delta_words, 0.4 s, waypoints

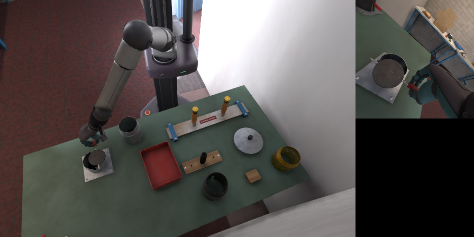R -432 910 414, -1 100 3, -93 0 -36, 10, tips 15 33 124, 23 58 125, 6 58 125, -10 41 57, -21 41 52. Base. Camera 987, -1 86 52, 100 2 0

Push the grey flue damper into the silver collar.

R left 25 away 1 cw 1 close 10t504529488i498485494m499487493r499501499l500500500
